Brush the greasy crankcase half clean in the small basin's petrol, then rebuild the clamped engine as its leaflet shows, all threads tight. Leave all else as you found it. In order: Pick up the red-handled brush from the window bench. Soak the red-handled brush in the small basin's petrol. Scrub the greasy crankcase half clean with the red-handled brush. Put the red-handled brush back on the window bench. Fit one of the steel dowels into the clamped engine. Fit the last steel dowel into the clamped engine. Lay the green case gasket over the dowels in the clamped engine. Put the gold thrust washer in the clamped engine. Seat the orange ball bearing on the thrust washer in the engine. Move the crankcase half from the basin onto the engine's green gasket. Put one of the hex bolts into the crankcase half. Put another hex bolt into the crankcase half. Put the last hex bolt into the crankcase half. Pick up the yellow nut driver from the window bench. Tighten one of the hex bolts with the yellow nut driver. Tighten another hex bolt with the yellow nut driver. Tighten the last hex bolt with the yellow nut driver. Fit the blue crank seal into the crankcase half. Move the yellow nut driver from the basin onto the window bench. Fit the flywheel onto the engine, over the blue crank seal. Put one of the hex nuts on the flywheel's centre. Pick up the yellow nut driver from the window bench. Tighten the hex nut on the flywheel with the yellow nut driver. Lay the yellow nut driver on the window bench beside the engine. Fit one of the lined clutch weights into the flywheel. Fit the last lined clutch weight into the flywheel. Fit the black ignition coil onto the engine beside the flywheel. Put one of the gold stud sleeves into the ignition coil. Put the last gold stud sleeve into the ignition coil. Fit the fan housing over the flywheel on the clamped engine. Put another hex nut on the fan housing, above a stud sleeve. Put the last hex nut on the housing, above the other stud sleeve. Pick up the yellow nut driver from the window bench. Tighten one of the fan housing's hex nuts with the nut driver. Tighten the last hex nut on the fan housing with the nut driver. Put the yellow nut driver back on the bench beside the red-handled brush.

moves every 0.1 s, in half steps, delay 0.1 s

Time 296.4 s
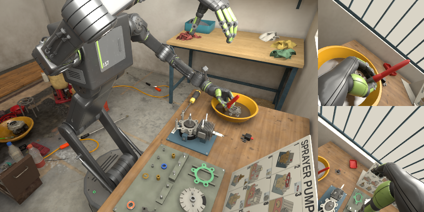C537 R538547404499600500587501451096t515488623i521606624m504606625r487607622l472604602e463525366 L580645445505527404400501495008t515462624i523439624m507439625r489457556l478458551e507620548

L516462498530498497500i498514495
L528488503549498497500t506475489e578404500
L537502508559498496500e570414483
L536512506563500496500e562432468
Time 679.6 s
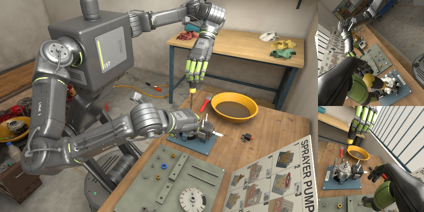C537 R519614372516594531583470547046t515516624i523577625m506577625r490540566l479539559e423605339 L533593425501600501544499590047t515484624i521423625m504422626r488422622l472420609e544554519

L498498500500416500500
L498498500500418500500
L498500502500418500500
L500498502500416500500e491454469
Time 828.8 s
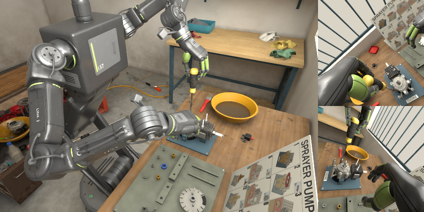C537 R520615372517593532584469546045t515516624i524577625m506577625r490541566l478539559e425609338 L533592423501600500416501554021t518471624i518434625m504436625r487440622l472439609e526527511

hold
L498498502500504500500
Li496516494m501517492e498496500
Li495513495
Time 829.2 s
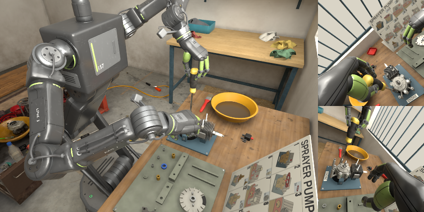C537 R520615372517593532584469546045t515516624i524577625m506577625r490541566l478539559e425609338 L533592424502600500418501557017t518470623i526440624m504435626r487440622l472439609e527528513

hold
L500498504500500500500i497516493m503519491
L500498504500486500500
L500498502500472500500
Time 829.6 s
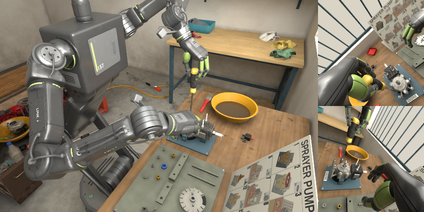C537 R520615372517593532584469546045t515516624i524577625m506577625r490541566l478539559e425609338 L533592423502600500418502557018t517469623i523439625m503434626r487440622l472439609e526527512

L500498502500466500500
L500498502500464502500t493467484
L500498502500464502500r501507497e490484463
L500498502500470500500t498467485
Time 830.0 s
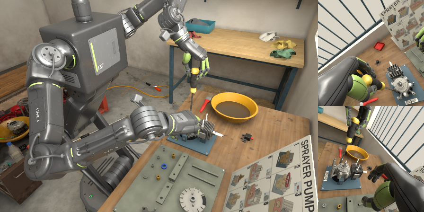C537 R520615372517593532584469546045t515516624i524577625m506577625r490541566l478539559e425609338 L533592423501600500406501534018t512469623i524440624m505432626r487439622l472439609e525524506

L498498504500484500500i497512495
Lt502466485
L500498504500500500500t504466485
hold
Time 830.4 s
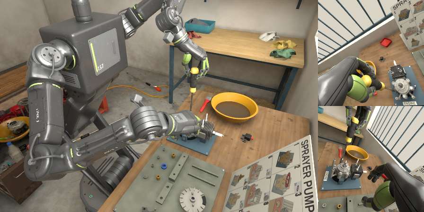C537 R520615372517593532584469546045t515516624i524577625m506577625r490541566l478539559e425609338 L533592423501600500402501520018t508470623i523443623m506432626r487439622l472439609e524522501

R501498506502500502500t500499500i500502500m500501500 Lt503473490i498508497m499516494r501506498
R512494523517498514500 Lt500490497i499503499m500506498r500502499
R524490545533496528500m500501500 Lt499501500i500499500m501499500r500499500l500499500
R532488560545494535500 Lt499503500i500497500m501497500r500497500l500496500
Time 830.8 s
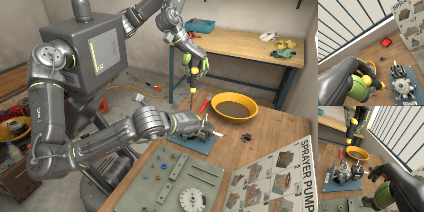C537 R521615374513592537585470544047t515516624i524578625m506578625r490541566l478539559e428609339 L533592423501600500402501520019t509471623i523442623m505432626r487438622l472439609e524522501

R533486566548492539500 Lt500504500i501495500m501495500r500495500l500494500
R533486568550492539500 Lt503514500i500483501m499488499r500486499l500487501
R533488568550492539500 L498498504500502500500t505511501i498483502m499492499r501488499l500487500
R533490568550492539500 L498496504500510500500t505507501m498498500r501490499l500489500
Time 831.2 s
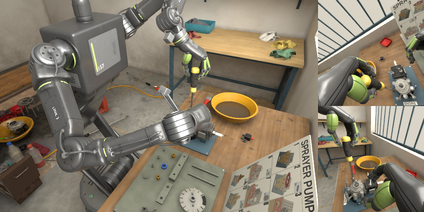C537 R528612389485572568589480541048t515516624i524579625m506578625r490541566l478539559e444610347 L533593423501600500402501520033t509477623i524434624m506425626r487431622l472431610e524522501

R531490570550492539500 L498496504500520500500i498497501m499502500r501497500
R531492572550492537500 L498498504498524500500t502500500
R531492570548494537500 L497498506498524500500t501499500i499500500
R528492563545494535500 L497498506500524500500
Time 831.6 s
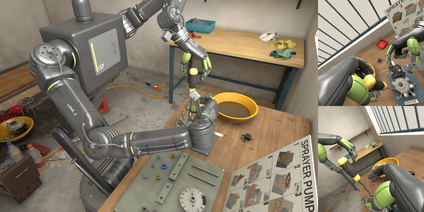C537 R534609405463533587590491542048t515516624i524579625m506578625r490541566l478539559e457612359 L533592424501600499405501532047t514484624i522423626m504422625r488422621l472420610e525524505

R521492552537494528500 L498498504500524500500
R509496531520496516500
R501498508506500505500 L498498500500504500500
L496498498
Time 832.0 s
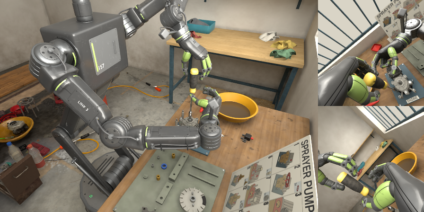C537 R539607416455500589589498545048t515516624i524579625m506578625r490541566l478539559e464614370 L533592425501600499411501546046t514484624i521423625m504422625r488422622l472420610e526526510

R496498498
hold
hold
L498498500
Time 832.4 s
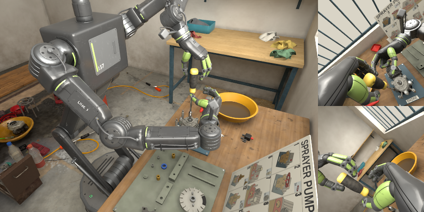C537 R539607416455500590590498545048t515516624i524579625m506578625r490541566l478539559e464614370 L533592425501600499411501546046t514484624i521423625m504422625r488422622l472420610e526526511

L496498498
hold
hold
hold
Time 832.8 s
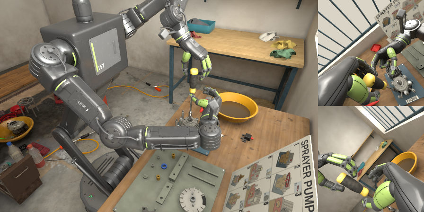C537 R539607416455500590590498545048t515516624i524579625m506578625r490541566l478539559e464614370 L533592424501600499411501546046t514484624i521423625m504422625r488422622l472420610e526526510

R488500517 L496498500500490500500
R478502534500502500500 L496498498500480500500
R476502540 L496496496500478500500
R478500536502502500500 L494496495500480500500e493486475
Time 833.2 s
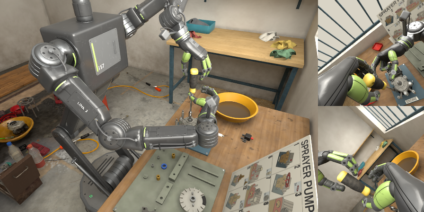C537 R537607419456500590590498544048t515516624i524579625m506578625r490541566l478539559e461617371 L533592424501600499408501540046t514484624i521423625m504422625r488422622l472420610e525525508

R486500521 L496498498500486500500
R493500505500502500500
hold
hold
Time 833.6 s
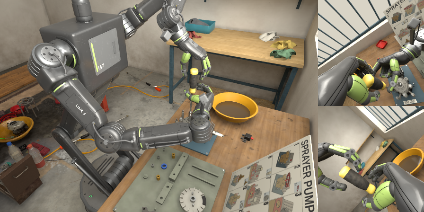C537 R535608424457499590590498543048t515516624i524579625m506578625r490541566l478539559e458621372 L533592423501600499405501530046t514484624i521423625m504422625r488422622l472420610e524523504

Rt500506500i500495500m500495500 Lt501495500i500505500m500505500r500505500l500503500
hold
Rm500495500 Lt500495500i500505500m500505500r500505500
Rt500504500i500496500m500495500 Lt500496500i500505500m500505500r500505500l500503500
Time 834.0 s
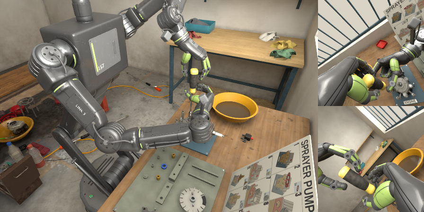C537 R535608424457499590590498543040t515520625i524575625m506574625r490541566l478539559e458621372 L533592423501600499405501530039t515480624i521427625m504426625r488426622l472423610e524523504

Rt500504500i500496500m500495500 Lt500496500i500505500m500505500r500505500l500503500
Rt500504500i500496500m500495500 Lt500496500i500505500m500505500r500505500l500503500
Rt500505500i500496500m500495500 Lt500496500i500505500m500505500r500505500l500504500
Rt500505500i500496500m500495500 Lt500499500i500503500m500505500r500505500
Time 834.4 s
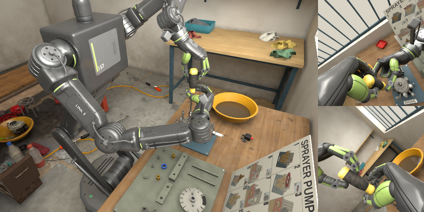C537 R535608424457499590590498543030t515524625i524570625m506568625r490541566l478539559e458621372 L533592423501600499405501530028t515476624i521432626m504432625r488432622l472426610e524523504

Rt500505500i500496500m500495500 Lt500501500i500500499m500505500r500505500l500504500
Rt500500499i500496500m500495500 Lt501484496i500509497m500504498r500505500l500509500
Rt500500499i500496500m500500499 Lt503468489i500516495m500506497
Ri500496500m500500499 Lt503468488i499516495m500507496
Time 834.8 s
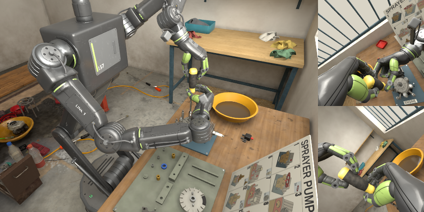C537 R535608424457499590590498543023t515526625i524565625m506563626r490541566l478539559e458621372 L533592423501600499405501530025t515475624i521435625m504436626r488439622l472432610e524523504

Ri500496500 Li499517495m500509496l501503499
Rt501508499i499497499m500496499 Li499519494m500511496
Rt502524492i498490496m499488495r500500498l501501498 Lt502471489l500501500
Rt504537484i497483493m499482492r500500497 Lt502470488i499520493
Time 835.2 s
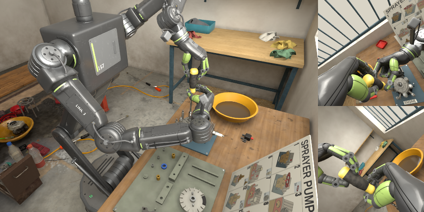C537 R535608424457499590590498543021t515527624i524563625m507564625r490541566l478539559e458621372 L533592423501600499405501530022t516471624i522434625m504434625r488440622l473439609e524523504

Rt505539481i497480492m499480490r500500497l501501497 Lt502469488
Rt505539481i497480492m499480490r500500497 Lt503465485i498522492m501513495
Rr500500497l500500498 Lt503462482i498524490m501514494
Rm496479490r500500497l500500498
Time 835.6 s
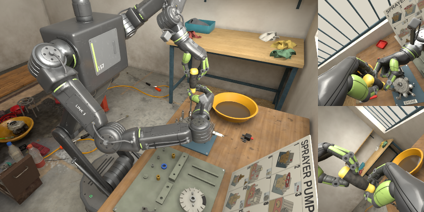C537 R535608424458499591591499542017t516530624i523562625m509562625r490541562l479540556e458621372 L533592423501600499405501530022t516471624i522435625m503435626r488440622l472439609e524523504

Rr500500497l500500498
R496496502500500500500t504536483i498482493m496481491l500501498 L498498502500502500500
R496496502500508500500t503528489i498486495m497485494r500501497l500501498 L498498500500510500500
R494498501500516500500i498486495l500501498e473516487 L496498500500518500500
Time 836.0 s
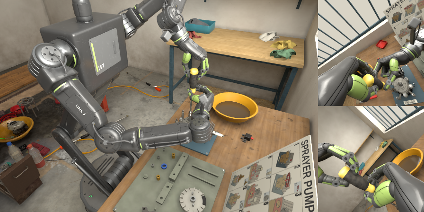C537 R535608424458499591591499542017t515530624i524562625m508562625r490541559l478540554e458621372 L533592424501600499405501530021t516471624i523435625m503435625r488440622l472439609e524523504

R494498501500522500500r500501498l500501498 L496498500500524500500
R494498501500524500500t503531487i498485494m499484492r500501499 L496498500500526500500
R494498503500524500500t504535484i497483493m499482491 L496498500498524500500
R494498503500520500500t505538481i497481492m499480490r500501499 L498498500498522500500
